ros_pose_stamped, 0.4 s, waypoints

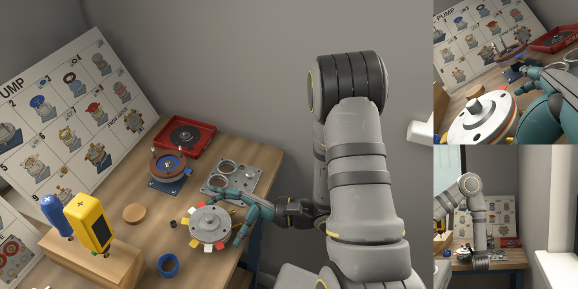R 321 -152 36, 60 75 -27, 78 -63 -1, 81, tips 1 -16 99, 22 119 84, 3 99 104. Base. Camera 143 204 638, 33 -64 -69, -90 -43 -3
pose: {position: {x: 0.3212, y: -0.1524, z: 0.0361}, orientation: {x: -0.720, y: -0.342, z: -0.543, w: 0.264}}
gripper: {position: 0.0806}
thumb: {thumb_x: 0.0009, thumb_y: -0.0162, thumb_z: 0.0989}
index: {index_x: 0.0220, index_y: 0.1188, index_z: 0.0837}
middle: {middle_x: 0.0032, middle_y: 0.0986, middle_z: 0.1040}
base: {forward: 0.0000, left: 0.0000, turn_left: 0.000}

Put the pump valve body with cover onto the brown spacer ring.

pose: {position: {x: 0.3350, y: -0.1347, z: 0.0344}, orientation: {x: -0.720, y: -0.342, z: -0.543, w: 0.265}}
thumb: {thumb_x: 0.0007, thumb_y: -0.0173, thumb_z: 0.0985}
index: {index_x: 0.0222, index_y: 0.1211, index_z: 0.0805}
middle: {middle_x: 0.0032, middle_y: 0.0985, middle_z: 0.1041}
